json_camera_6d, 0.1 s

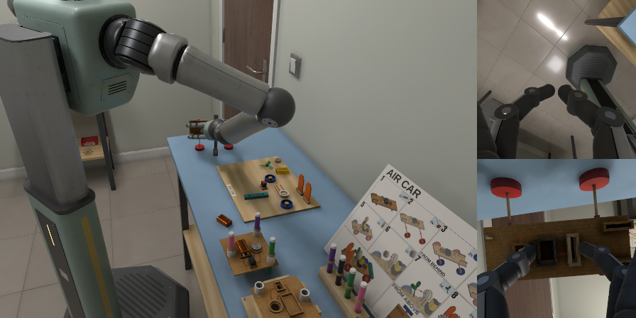R -99 -115 1426, -14 -7 99, -99 4 -14, 48, tips 0 -33 145, 23 98 134, 0 33 147, -23 102 129. L -563 -487 1448, -2 86 52, 80 33 -51, 3, tips 0 11 145, 23 -101 131, 0 -9 146, -23 -101 131. Base. Camera 743, 2 -86 -52
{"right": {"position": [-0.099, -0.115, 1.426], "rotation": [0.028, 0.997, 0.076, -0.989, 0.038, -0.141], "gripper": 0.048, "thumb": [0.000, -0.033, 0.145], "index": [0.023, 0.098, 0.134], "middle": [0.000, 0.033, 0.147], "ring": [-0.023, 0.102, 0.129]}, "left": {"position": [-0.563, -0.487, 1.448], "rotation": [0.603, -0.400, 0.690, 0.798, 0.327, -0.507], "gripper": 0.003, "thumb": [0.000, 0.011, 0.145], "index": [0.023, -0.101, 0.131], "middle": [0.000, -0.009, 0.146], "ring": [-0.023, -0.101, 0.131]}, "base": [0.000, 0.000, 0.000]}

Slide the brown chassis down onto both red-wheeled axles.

{"right": {"position": [-0.100, -0.092, 1.440], "rotation": [0.028, 0.997, 0.077, -0.989, 0.039, -0.140], "gripper": 0.034, "thumb": [0.000, -0.025, 0.143], "index": [0.023, 0.101, 0.130], "middle": [0.000, 0.021, 0.145], "ring": [-0.023, 0.102, 0.130]}, "left": {"position": [-0.563, -0.487, 1.448], "rotation": [0.603, -0.400, 0.691, 0.798, 0.327, -0.506], "gripper": 0.003, "thumb": [0.000, 0.011, 0.145], "index": [0.023, -0.103, 0.129], "middle": [0.000, -0.010, 0.147], "ring": [-0.023, -0.103, 0.129]}, "base": [0.000, 0.000, 0.000]}
